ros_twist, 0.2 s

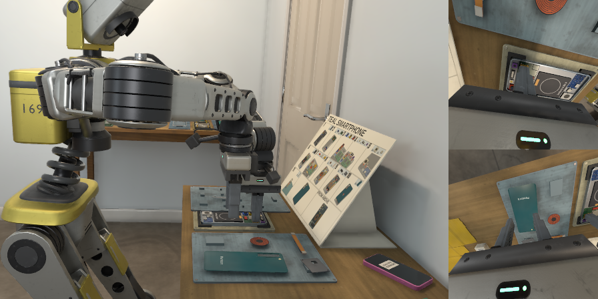R 372 -218 129, 1 0 -100, -6 100 0, 40. L 454 1 22, 0 0 -100, -100 -5 0, 0. Base. Camera 308 -992 423, 5 97 -22, 100 -4 5

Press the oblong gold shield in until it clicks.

right_twist: {linear: {x: 0.000, y: 0.000, z: 0.000}, angular: {x: 0.00, y: 0.00, z: 0.00}}
right_gripper: {position: 0.040}
left_twist: {linear: {x: -0.003, y: 0.005, z: -0.036}, angular: {x: 0.00, y: 0.00, z: 0.00}}
left_gripper: {position: 0.000}
cmd_vel: {linear: {x: 0.000, y: 0.000}, angular: {z: 0.00}}
